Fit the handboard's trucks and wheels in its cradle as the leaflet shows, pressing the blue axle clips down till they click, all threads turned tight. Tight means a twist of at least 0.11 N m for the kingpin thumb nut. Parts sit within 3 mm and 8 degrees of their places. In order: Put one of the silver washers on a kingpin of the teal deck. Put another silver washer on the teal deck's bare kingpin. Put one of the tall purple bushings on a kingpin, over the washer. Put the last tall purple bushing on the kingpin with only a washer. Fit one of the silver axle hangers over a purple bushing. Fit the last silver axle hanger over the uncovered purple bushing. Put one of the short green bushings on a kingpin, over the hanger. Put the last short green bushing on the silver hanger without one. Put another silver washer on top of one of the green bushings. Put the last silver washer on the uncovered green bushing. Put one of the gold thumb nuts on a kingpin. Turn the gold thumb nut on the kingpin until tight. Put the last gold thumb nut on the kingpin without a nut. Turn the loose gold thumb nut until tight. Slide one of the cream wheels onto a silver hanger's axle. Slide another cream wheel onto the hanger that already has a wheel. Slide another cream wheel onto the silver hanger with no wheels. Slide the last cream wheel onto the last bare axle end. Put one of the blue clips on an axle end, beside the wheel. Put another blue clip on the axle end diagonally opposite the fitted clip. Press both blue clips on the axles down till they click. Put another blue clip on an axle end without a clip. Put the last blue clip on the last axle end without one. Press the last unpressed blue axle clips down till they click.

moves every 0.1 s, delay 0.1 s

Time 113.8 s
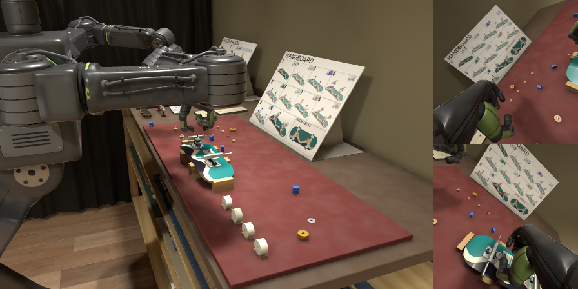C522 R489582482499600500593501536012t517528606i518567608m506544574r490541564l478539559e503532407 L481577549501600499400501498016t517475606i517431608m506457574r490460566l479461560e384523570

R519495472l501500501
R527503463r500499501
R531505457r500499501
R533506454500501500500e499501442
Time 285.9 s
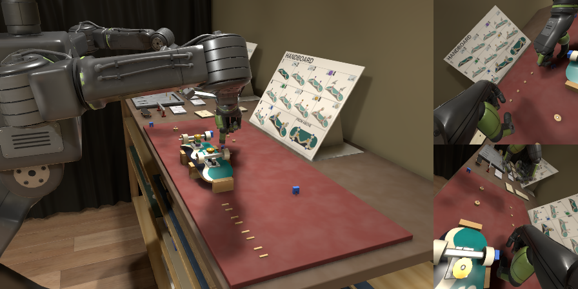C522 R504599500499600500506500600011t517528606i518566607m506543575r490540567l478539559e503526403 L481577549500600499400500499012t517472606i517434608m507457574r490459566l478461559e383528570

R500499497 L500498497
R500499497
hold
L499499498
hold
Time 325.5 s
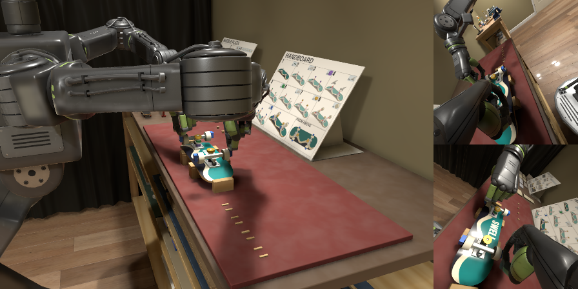C522 R510588459499600499486500599000t518540606i520550607m506545563r490543556l478542552e500526363 L475587486500600499445500583000t517460606i521450607m507455563r490457556l478458551e417523564

R499491499t499494501i498508500m500499505r500499504l501498502 L499490499t500506501i499493500m500501504r500501502l500500503
R499490495500501500500t498483502i497522501m500499508r500497506l501498506e498493497 L499490505500498500500t498517502i498479501m500500506r500502505l500501505
R499488487500504500500t498480502i497525501m500499509r500499505l501498507 L499488513500496500500t498520502i498479501m500502508r500502508l501502504
R498482475500507500500t499484500r500500502 L500483525500494500500i496481500m500501507l500501503
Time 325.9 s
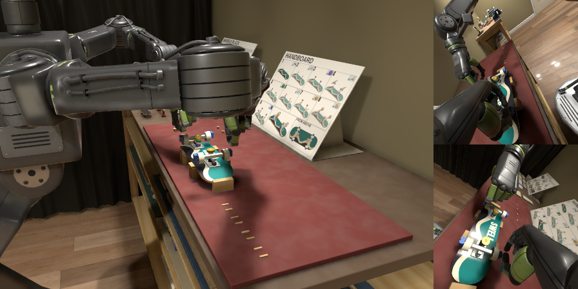C522 R510585458499600500487500599009t516529608i517565608m507543569r490541561l479540555e499524360 L475584487500600499443500582009t517471608i519437608m507456568r490459560l478459555e414522565

R498477463500510500500t500491499m500500504r500500502 L500476535500491500500t499509501m500500505r500501505
R499472455500512500500r500500502l500500502 L500472543500488500500t499504499r500500502l500500502e463496509
R499470453500512500500r500500502l500500501 L500471546500488500500
R499472457499511500500r500500502 L501472543501489500500t501501498
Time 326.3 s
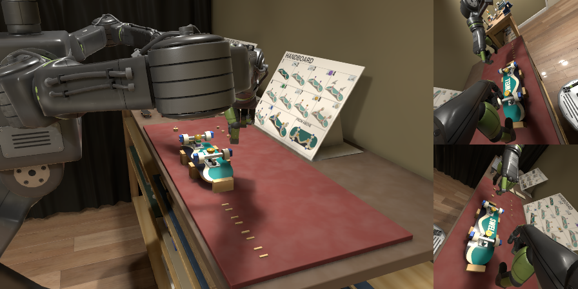C522 R510573439499600500505500600028t516517607i516577608m507543574r490541564l478539560e489521343 L475572506500600499431501572028t515483607i516423607m507456574r490460566l478460558e398521569

R499476463499510500500 L501476537501490500500l501500501
R500485473499508500500e481499479 L501485527500493501500t501500500
R500496483r500499501e489500489 L500497516500496501500
R499502492500502501500e494500494 L500503508501498500500l500501501
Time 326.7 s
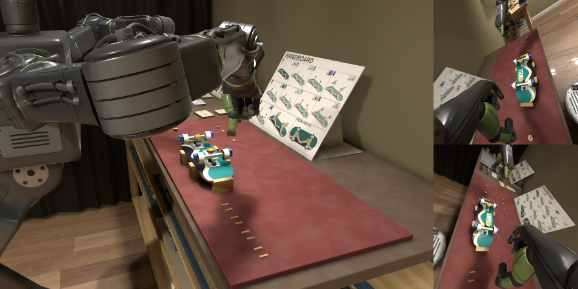C522 R510566427499600500516500599028t516517607i516577608m507543575r490541565l478539560e481521333 L475565517500600498423501564028t516483607i516423607m507456574r490460566l479460558e391522569

R499502497e498501498
hold
hold
hold
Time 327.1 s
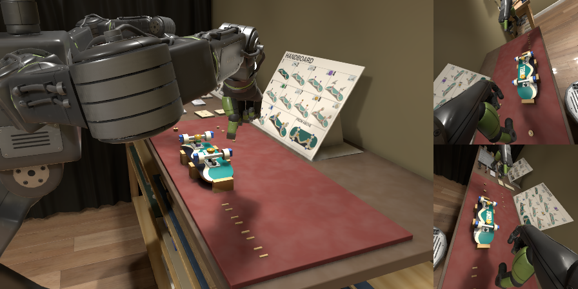C522 R510567426498600500517500599028t516517607i516577608m507543575r490540566l478539560e480521332 L475566519500600499423500563028t516483607i516423607m507456574r490460566l478461559e391522569

hold
L499499500
R498499500
hold
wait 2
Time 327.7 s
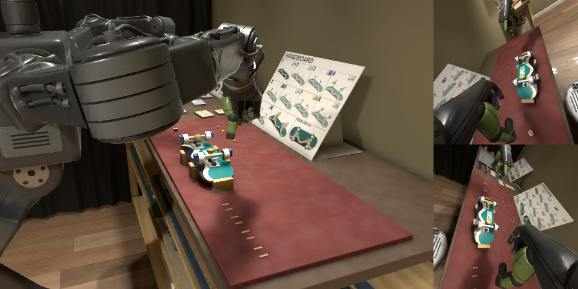C522 R510567426499600500517500599028t516517607i516577608m507543575r490540566l478539560e480521332 L475566519500600499423500563028t516483607i516423607m507456574r490460566l478461559e391522569

hold
hold
hold
hold
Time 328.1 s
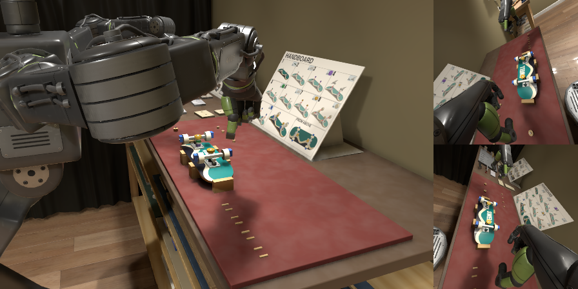C522 R510567426499600500517500599028t516517607i516577608m507543575r490540566l478539560e480521332 L475566519500600499423500563028t516483607i516423607m507456574r490460566l478461559e391522569

hold
hold
hold
hold
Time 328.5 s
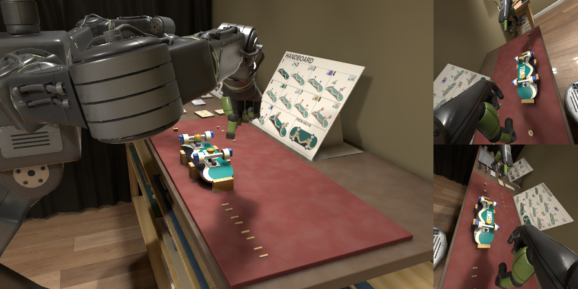C522 R510567426498600500517500599028t516517607i516577608m507543575r490540566l478539559e480521332 L475566519500600499423500563028t516483607i516423607m507456574r490460566l478461559e391522569

done
